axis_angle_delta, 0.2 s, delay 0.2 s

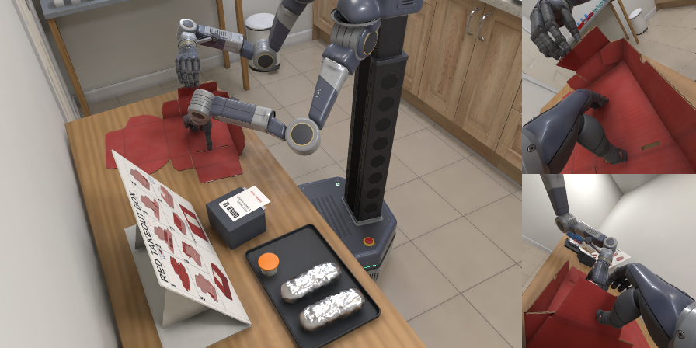R 508 -81 127, 7 61 -79, 9 79 61, 53, tips 16 13 124, 21 80 125, 4 81 126, -12 81 122, -27 83 109. L 517 63 15, 2 -3 -100, -14 99 -4, 96, tips 15 10 122, 21 -104 125, 4 -107 126, -12 -107 122, -28 -104 103. Base. Camera 558 1266 916, -13 -73 -67, -97 24 -6

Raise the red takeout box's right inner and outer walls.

right position: 0.3 -7.6 2.0; rotation: -0.61 0.26 -0.75 2.8; gripper: 6.5; thumb: -0.1 -1.0 0.0; index: 0.0 1.0 0.0; middle: 0.0 1.0 0.0; ring: 0.0 1.0 0.0; little: 0.0 0.7 0.0
left position: -0.3 0.1 -1.1; rotation: 0.87 0.49 -0.11 2.2; gripper: 8.5; thumb: 0.2 -0.1 0.1; index: 0.0 -0.1 0.0; middle: 0.1 0.8 0.1; ring: 0.0 0.0 0.0; little: 0.0 0.0 0.0
base: 0.0 0.0 0.0
